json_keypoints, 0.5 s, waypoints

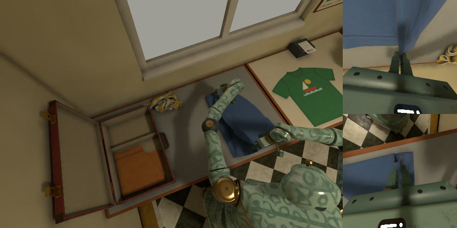R 405 67 135, -18 23 -96, -57 77 29, 10. L 749 315 82, 23 39 -89, -47 85 25, 6. Base. Camera 103 420 1110, 38 16 -91, 23 -97 -7
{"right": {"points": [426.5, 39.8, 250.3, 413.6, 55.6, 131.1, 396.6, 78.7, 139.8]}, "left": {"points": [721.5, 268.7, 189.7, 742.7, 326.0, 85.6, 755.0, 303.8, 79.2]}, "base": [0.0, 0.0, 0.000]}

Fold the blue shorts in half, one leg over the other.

{"right": {"points": [426.6, 39.2, 250.4, 412.2, 56.9, 131.9, 397.8, 76.5, 139.3]}, "left": {"points": [721.2, 268.1, 189.6, 742.2, 326.0, 85.7, 755.0, 303.0, 79.0]}, "base": [36.4, -60.9, 0.051]}
